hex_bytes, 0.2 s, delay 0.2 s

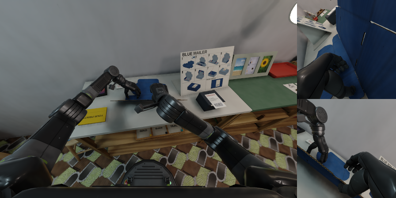R 28 402 355, -6 91 41, -15 -42 90, 44, tips 15 18 125, 21 77 126, 4 77 125, -12 77 122, -28 79 109. L -115 547 477, 1 100 -4, -100 1 -1, 51, tips 16 -14 125, 20 -80 126, 3 -80 125, -12 -81 122, -28 -83 109. Base. Head 0 48. Camera 1385, 0 77 64, 100 0 0

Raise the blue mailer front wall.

84E64491079383C7658A38008008008008008008008008008008008008008008008008008008008008006C48008008008008008008127FD804800800800800800800800800800800800
